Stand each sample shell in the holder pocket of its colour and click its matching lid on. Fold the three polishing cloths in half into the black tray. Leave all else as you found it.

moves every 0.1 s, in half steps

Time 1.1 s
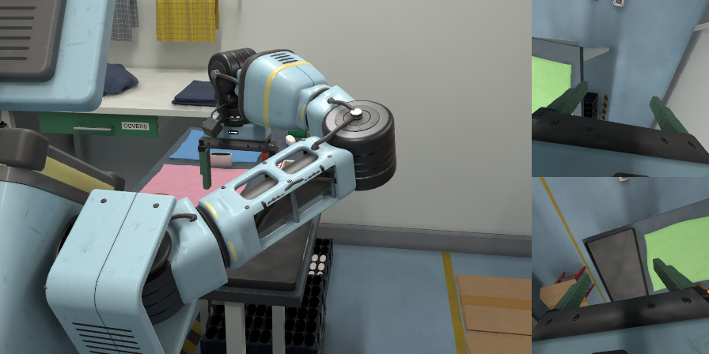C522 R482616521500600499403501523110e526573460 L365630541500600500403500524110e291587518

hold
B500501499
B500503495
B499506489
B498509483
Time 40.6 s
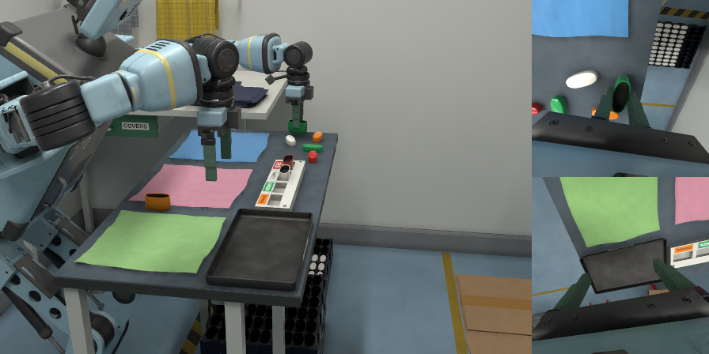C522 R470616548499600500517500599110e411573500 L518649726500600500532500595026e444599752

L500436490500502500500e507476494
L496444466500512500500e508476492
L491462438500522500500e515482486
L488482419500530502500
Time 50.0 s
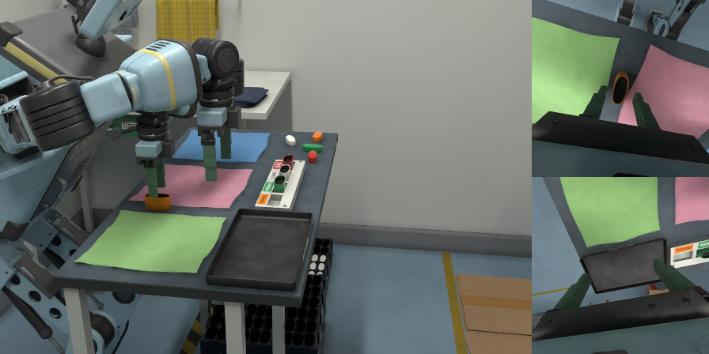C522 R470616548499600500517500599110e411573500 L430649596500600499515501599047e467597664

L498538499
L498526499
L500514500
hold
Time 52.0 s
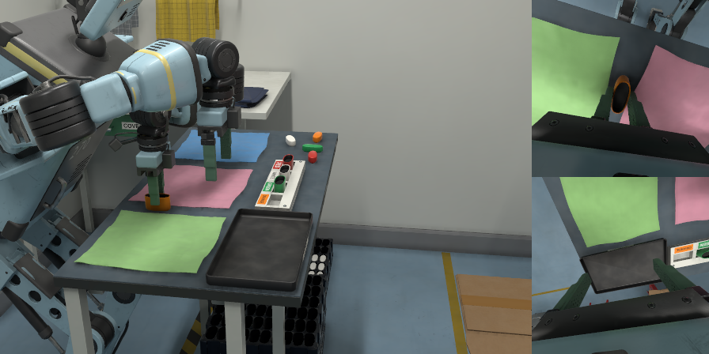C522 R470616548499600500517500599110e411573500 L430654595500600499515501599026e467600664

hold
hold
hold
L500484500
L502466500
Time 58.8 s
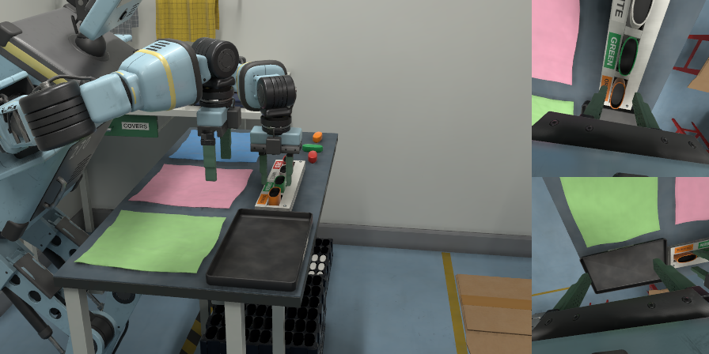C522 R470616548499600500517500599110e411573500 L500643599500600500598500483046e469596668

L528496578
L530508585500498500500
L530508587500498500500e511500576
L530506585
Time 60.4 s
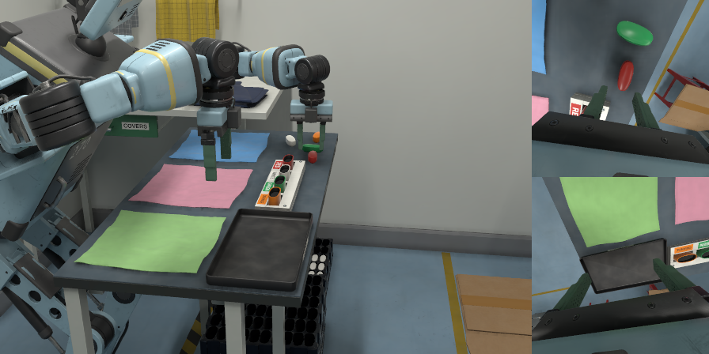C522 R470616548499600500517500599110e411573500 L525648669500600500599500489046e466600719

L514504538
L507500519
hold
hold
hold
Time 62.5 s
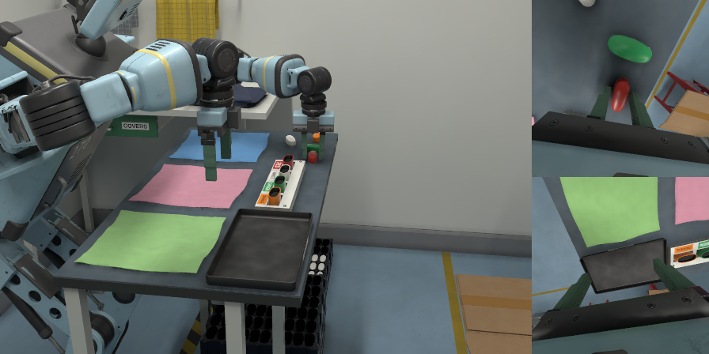C522 R470616548499600500517500599110e411573500 L526657673500600500599500489030e465603722

hold
L500500500500500500496
hold
L500500500500500500496
hold
L500500500500500500496
L500500500500500500505
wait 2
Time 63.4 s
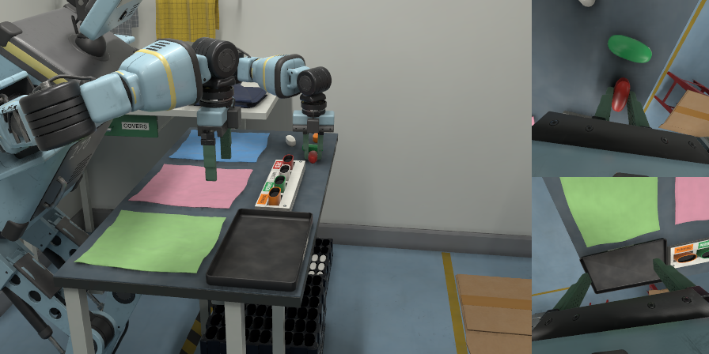C522 R470616548499600500517500599110e411573500 L526657673500600500599500489025e465603722

L500484500
L500466500
L500444498
L497432495
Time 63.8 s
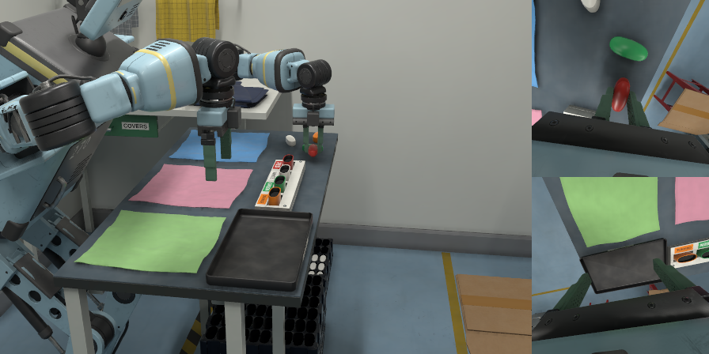C522 R470616548499600500517500599110e411573500 L526650673500600500599500489025e465600722

L481436474500502500500e503466495
L465452451500504500500
L452474434500504500500
L446490425500506500500
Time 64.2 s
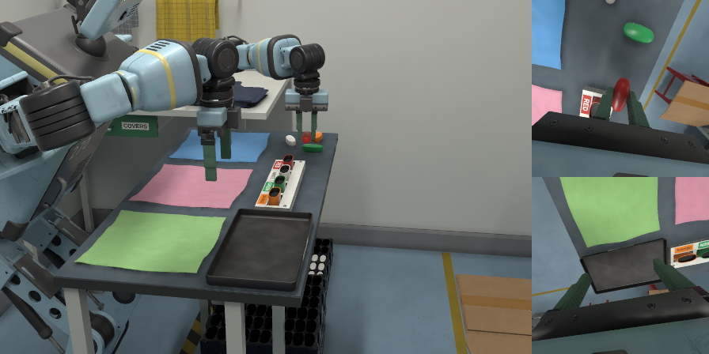C522 R470616548499600500517500599110e411573500 L521640666501600500599499488025e466595720

L447500427500506500500
L455500435498504500500
L465500451499504502500e507496478
L475500465
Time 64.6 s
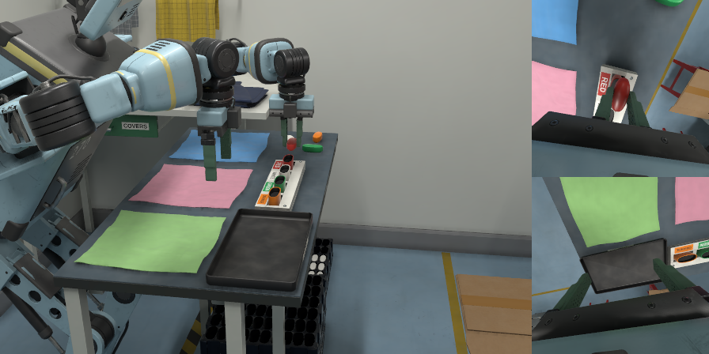C522 R470616548499600500517500599110e411572500 L510640651500600500599500484025e468596715

L487500481500502500500
hold
hold
hold
hold
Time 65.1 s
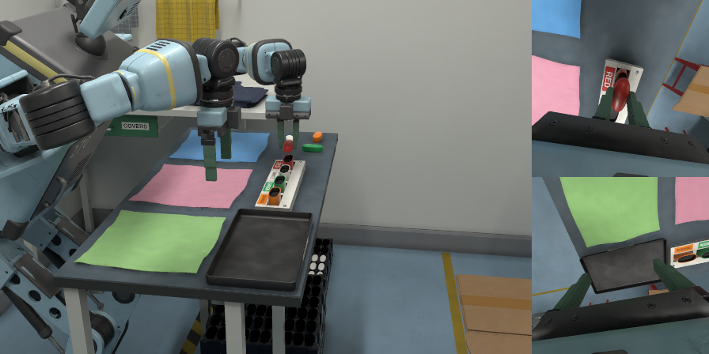C522 R470616548499600500517500599110e411572500 L508640648500600500598500483025e468596714

hold
L500504500
L500508502
L499512502
L499512502
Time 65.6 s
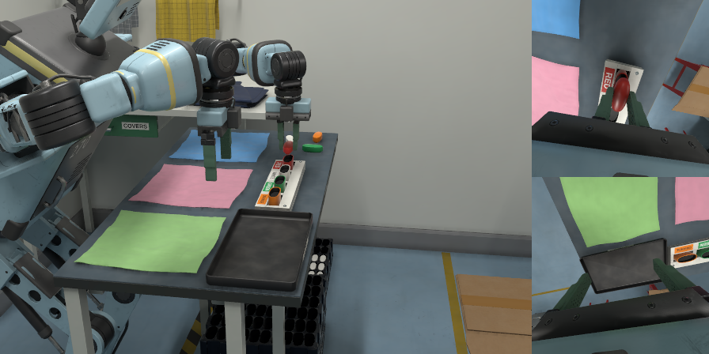C522 R470616548499600500517500599110e411572500 L508641648500600500599500483025e468596714

L500512500
L500512500
L500512500
L500512500
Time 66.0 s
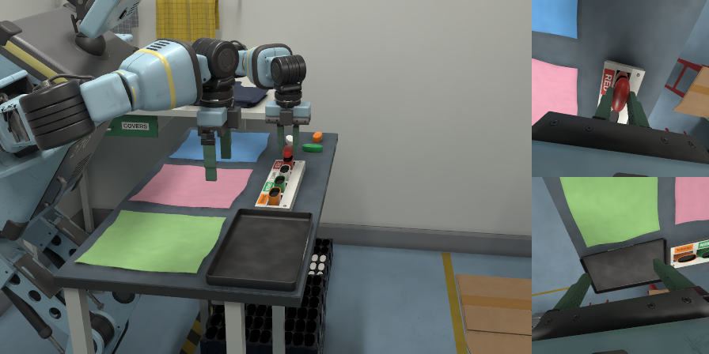C522 R470616548499600500517500599110e411572500 L508644648500600500599500483025e468598715

L500510500
L500510500
L500508500
L500506500
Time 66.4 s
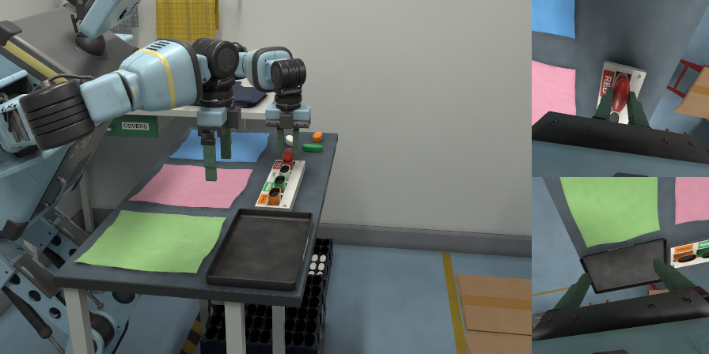C522 R470616548499600500517500599110e411572500 L508646648500600500599500483025e468599715

L500506500
L500508500
L500508500
L500506500
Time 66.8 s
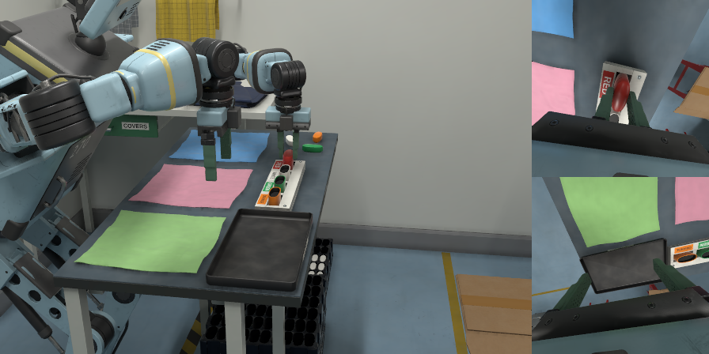C522 R470616548499600500517500599110e411572500 L508647648500600500599500483025e468599715

L500500500
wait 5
L500502500500500500504
L500508500
L500514500
L500518500
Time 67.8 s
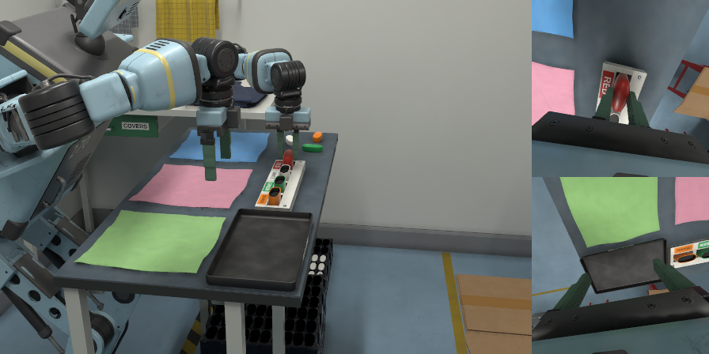C522 R469616548499600500517500599110e411572500 L508647648501600500599499483025e468599715

L500522500
L498524500
L500524500
hold
L500524500
L500526500
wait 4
L500522500
L500516500
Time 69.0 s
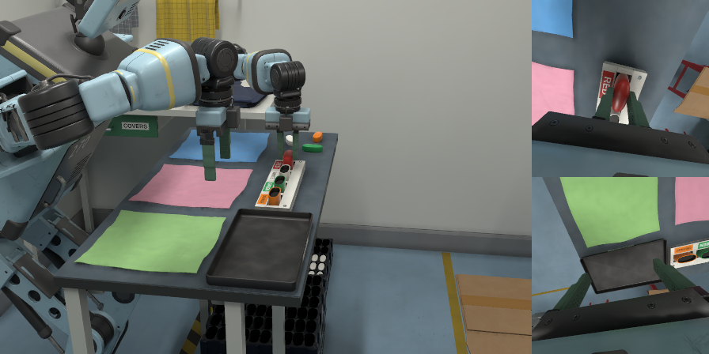C522 R469616548499600500517500599110e411572500 L508647648501600500599499483025e468600715

L500512500
L500508500
L500506500
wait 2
L500502500
L500496500
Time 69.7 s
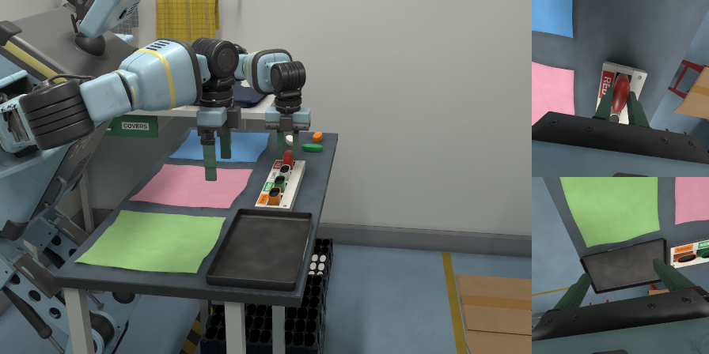C522 R470616548499600500517500599110e411572500 L508647648500600500599500483025e468600715

hold
hold
hold
hold
L500502500500500500521
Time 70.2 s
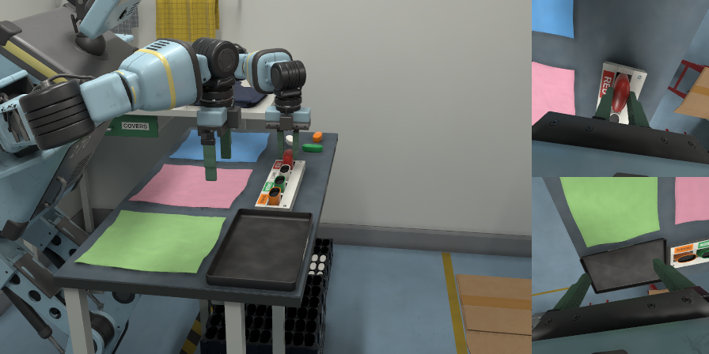C522 R470616548499600500517500599110e411572500 L508647648500600500599500483025e468600715

hold
hold
hold
hold
hold
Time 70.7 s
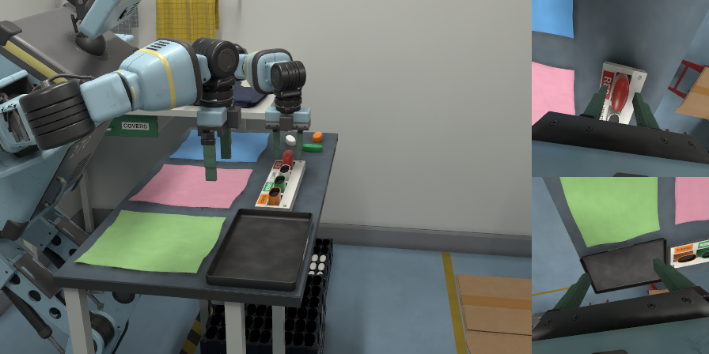C522 R470616548499600500517500599110e411572500 L508647648500600500599500483046e468600715

L500484500
L501470504
L502470526500494500500
L503482555500490500500
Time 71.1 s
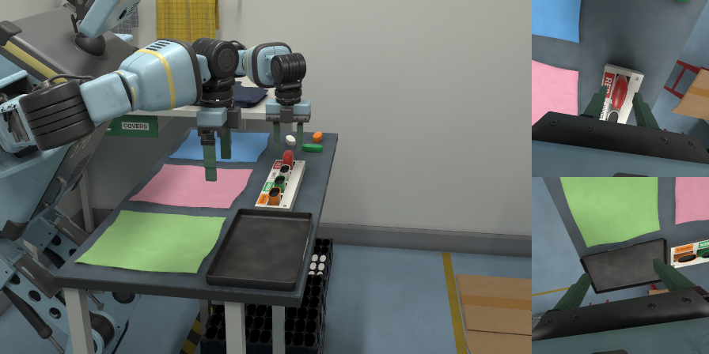C522 R470616548499600500517500599110e411572500 L508643650500600500599500484046e467598716

L505494577500486500500
L506506589500486500500e471500567
L507514593500484500500e467500568
L505514596500484500500
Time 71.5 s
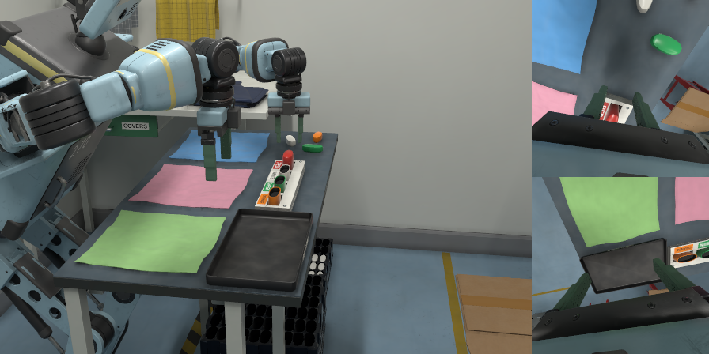C522 R470616548499600500517500599110e411572500 L509643668501600500600499495046e462598730

L505514596500484502500
L505512594500484500500
L505514596500484500500
L507512593500484500500
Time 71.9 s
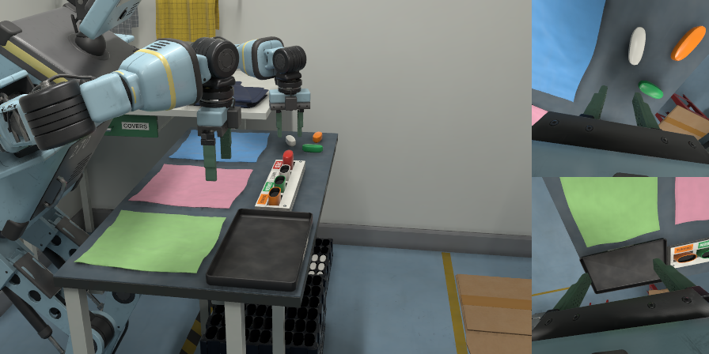C522 R470616548499600500517500599110e411572500 L511646692500600499600500508046e453599742

L507512585500486500500
L507512577502486500500e471498532
L505508561502490500500e477494524
L502504543500494500500
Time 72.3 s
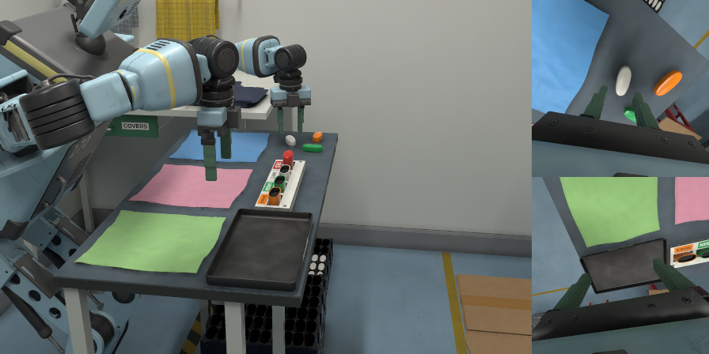C522 R470616548499600500517500599110e411572500 L512648706500600500599500517046e447599749

L501504522500496500500
hold
L500500500
hold
L500500500
L500508500
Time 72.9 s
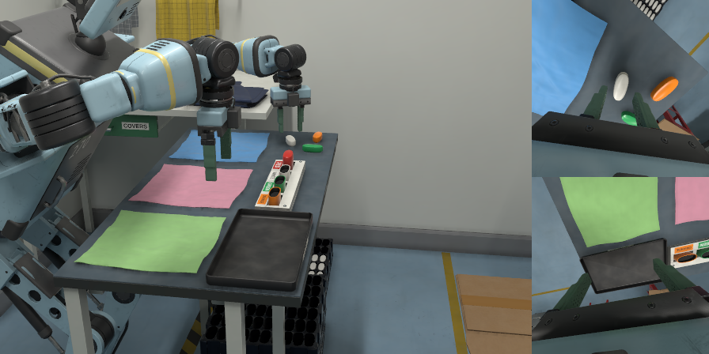C522 R470616548499600500517500599110e411572500 L512649708500600500598500518046e446599750

L500518500
L500528500500502502500
L500534500
L500532500
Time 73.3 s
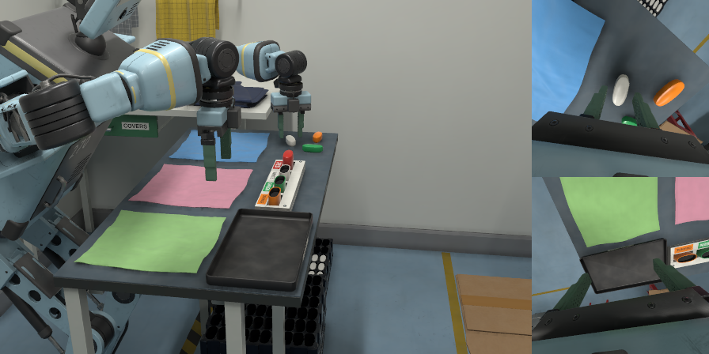C522 R470616548499600500517500599110e411572500 L512653708500600500598500517046e446601750

L500524500
L500512500
L500504500
hold
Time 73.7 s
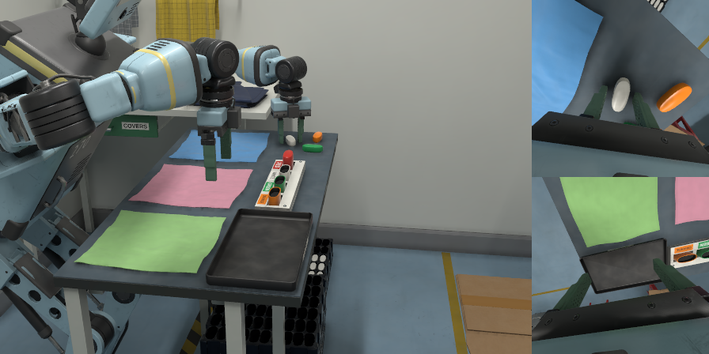C522 R470616548499600500517500599110e411572500 L512657708500600500598500517046e446603750

L500500500500500500495
hold
L500500500500500500495
hold
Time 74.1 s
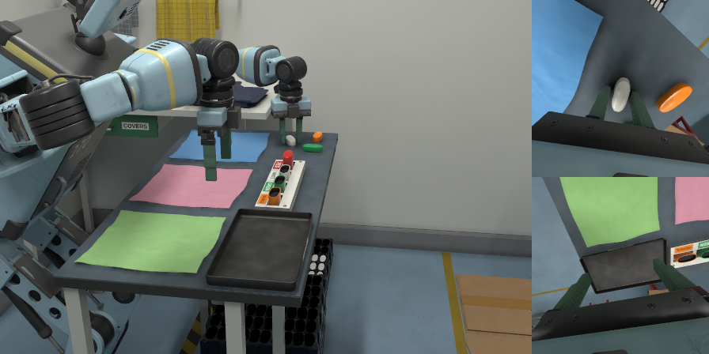C522 R470616548499600500517500599110e411572500 L512657708500600500598500517036e446603750

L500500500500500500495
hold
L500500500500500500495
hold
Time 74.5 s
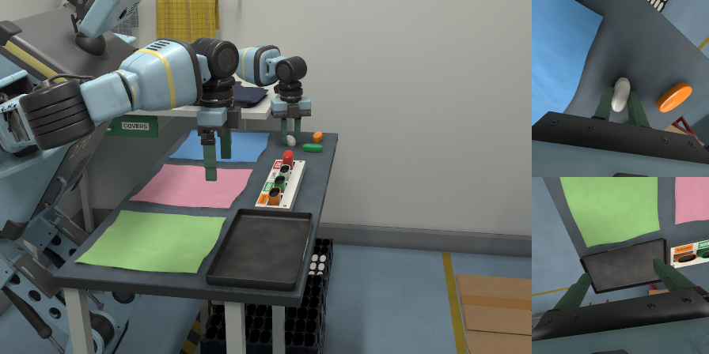C522 R470616548499600500517500599110e411572500 L512657708500600500598500517026e446603750

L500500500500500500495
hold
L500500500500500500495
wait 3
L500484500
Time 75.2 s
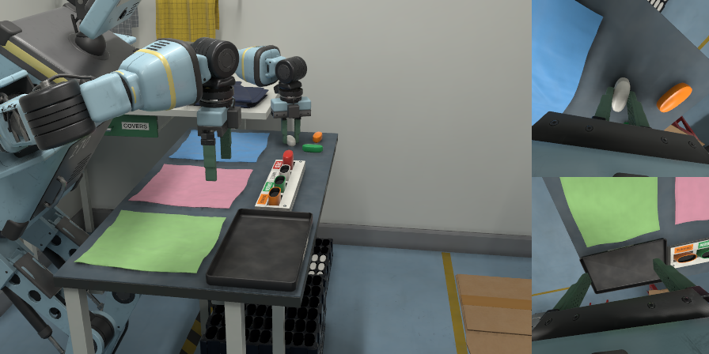C522 R470616548499600500517500599110e411572500 L512657708499600500598501517025e446603750

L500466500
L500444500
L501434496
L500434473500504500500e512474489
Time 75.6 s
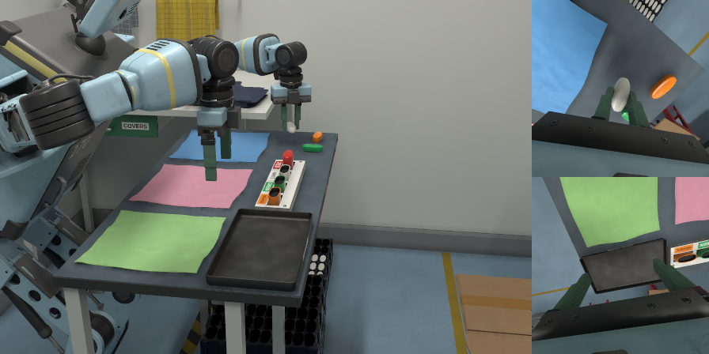C522 R470616548499600500517500599110e411572500 L512645708500600500599500517026e447600750

L496444450500506500500e523474478
L494468425500510500500
L493490413500510500500
L491500407500512500500
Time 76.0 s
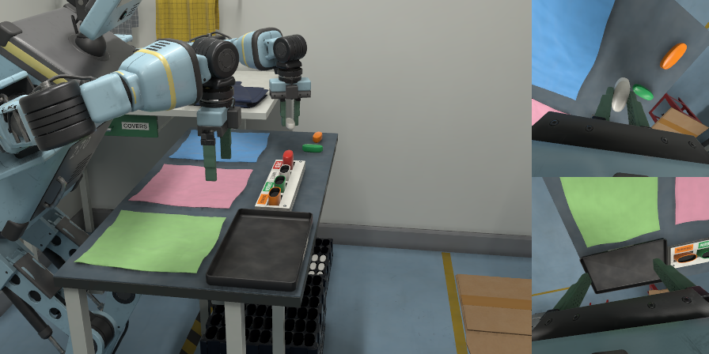C522 R470616548499600500517501599110e411573500 L510639691500600500599500510025e452596744

L491500407500512500500
L493500407500512500500e533496451
L493502407500512500500
L493500405498512500500
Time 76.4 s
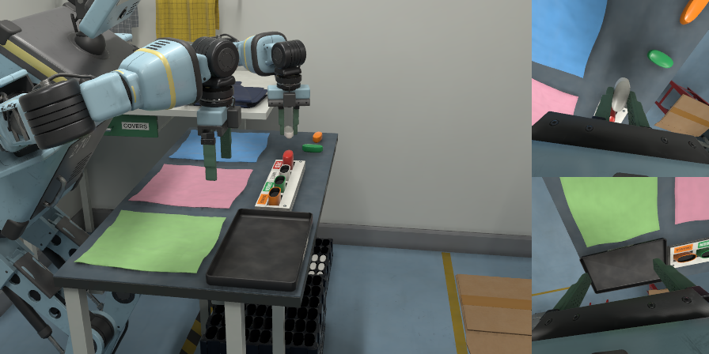C522 R470616548499600500517500599110e411572500 L509639671500600501600500501025e460596733

L491502405498512500500
L493500407500512500500
L491500407500510500500e528494431
L491500407500510498500e524492432
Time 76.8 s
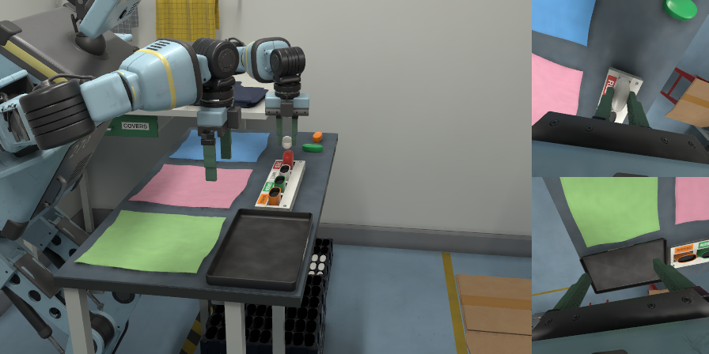C522 R470616548499600500517501599110e411572500 L507639651500600500600500493025e467596718

L494500409500512498500e520496431
L493500415500512500500e517498428
L493500423498510500500e513498435
L496500441498508500500
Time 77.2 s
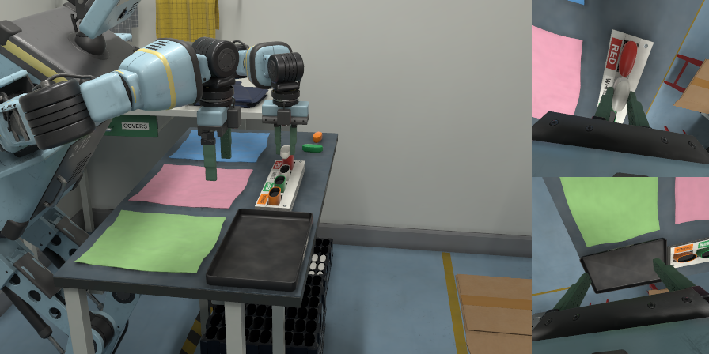C522 R470616548499600500517500599110e411572500 L506639633500600500599500485025e470595703

L496500460
L499498478
hold
hold
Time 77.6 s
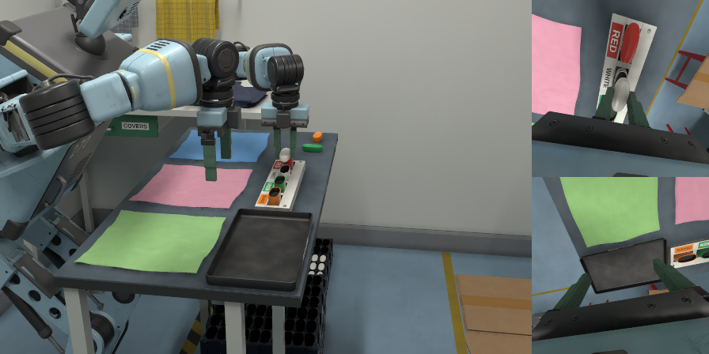C522 R470616548499600500517500599110e411572500 L505639629500600500599500484025e471595698

hold
L498504500500502500500
L498508500
L499512502
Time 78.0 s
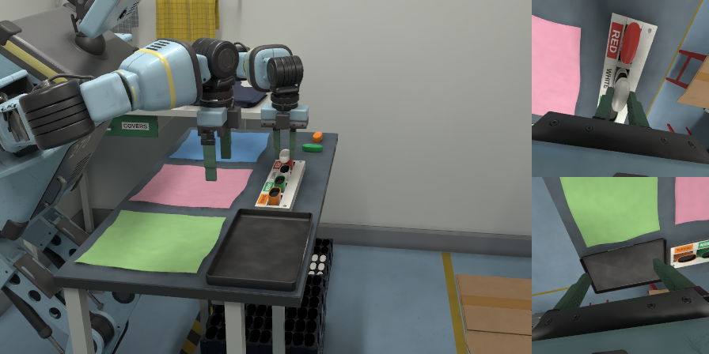C522 R470616548499600500517500599110e411572500 L505640629500600500599500483025e471596699

L500512502
L500512502
L500512500
L498512500
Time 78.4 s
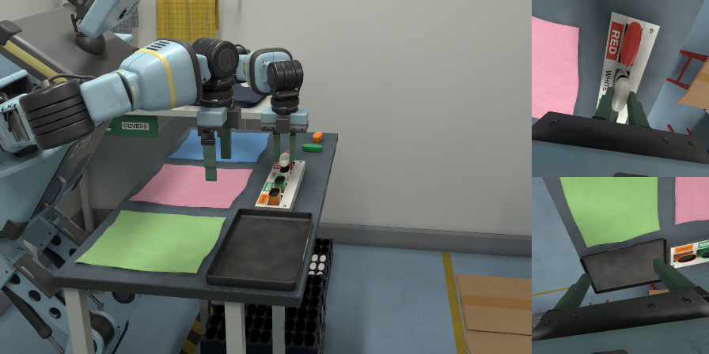C522 R470616548499600500517500599110e411572500 L505643630500600500599500483025e471597699

L500510500
L500510500
L500510500
L500510500
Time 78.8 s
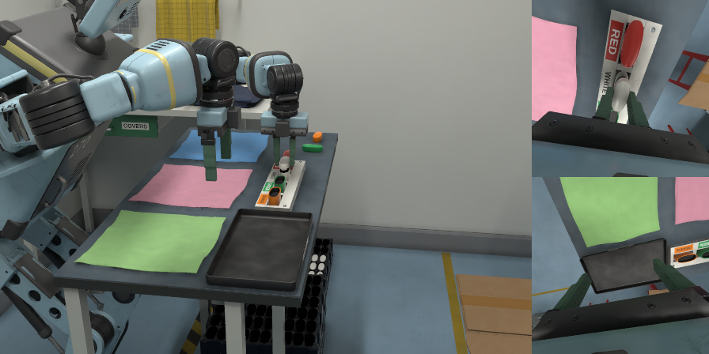C522 R470616548499600500517500599110e411572500 L505645630500600500599500483025e471599699

L500510500
L500508500
L500508500
L500508500
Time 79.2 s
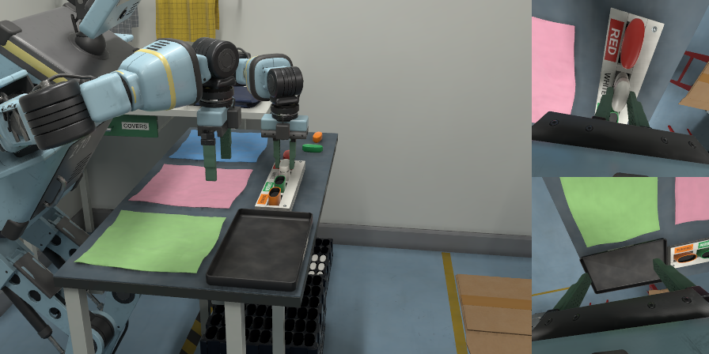C522 R470616548499600500517500599110e411572500 L505647630500600500599500483025e471600699

L500508500
L500506500
L500500500
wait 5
L500504500500500498504
L500508500
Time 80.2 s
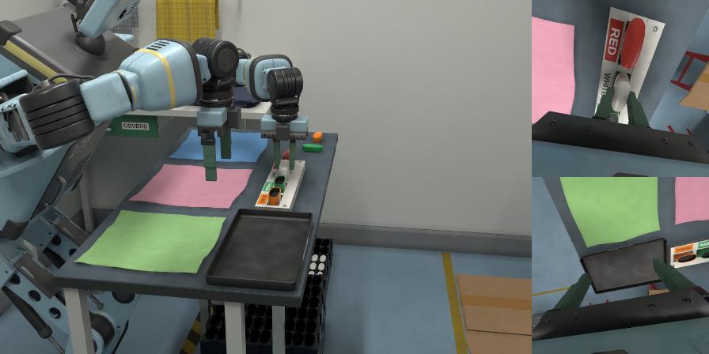C522 R470616548499600500517500599110e411572500 L505647630500600500599500483025e471600699

L500514500
L500520500
L500522500
L500524500
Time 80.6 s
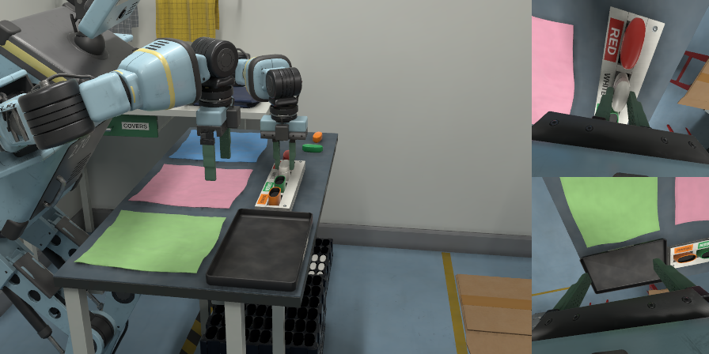C522 R469616548499600500517500599110e411572500 L505647630501600500599499483025e471600700

hold
L500526500
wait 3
L500526500
hold
hold
L500530500502500501490
L500534500
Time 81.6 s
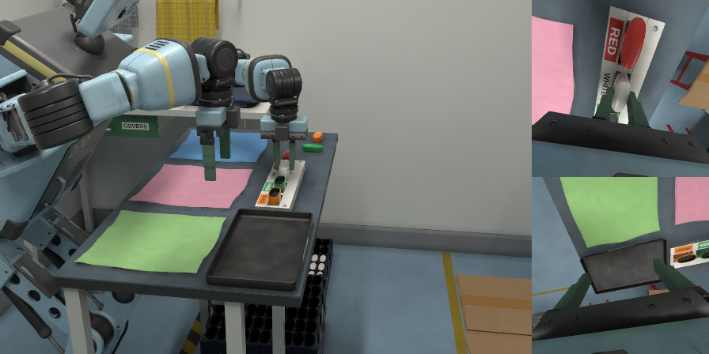C522 R469616548499600500517500599110e411572500 L505647630501600500599499483025e471600699

L500536500
L500538500
hold
hold
L500540500
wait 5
L500530500
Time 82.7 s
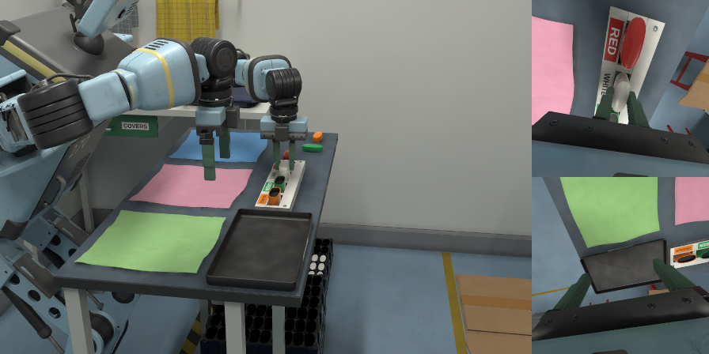C522 R469616548499600500517500599110e411572500 L505647630501600500599499483025e471600699

L500520500
L500512500
L500504500500500502516
L500502500
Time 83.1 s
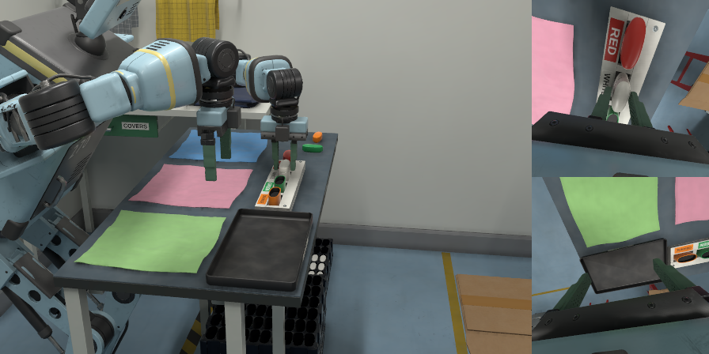C522 R470616548499600500517500599110e411572500 L505648630500600500599500483039e471601699

L500500500
hold
L500498500
L500492500
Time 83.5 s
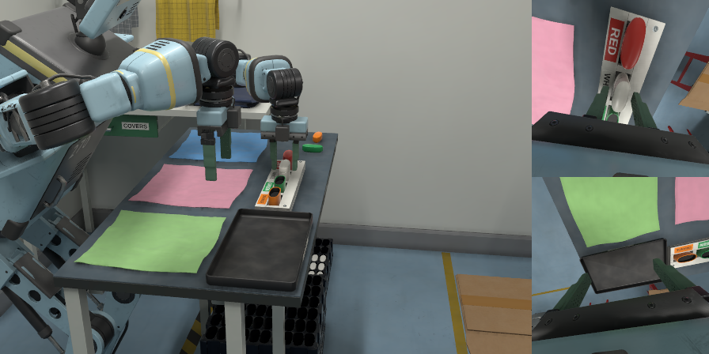C522 R470616548499600500517500599110e411572500 L505647630500600501599500483041e471600699

L500484500
L500478500
L502478500
hold
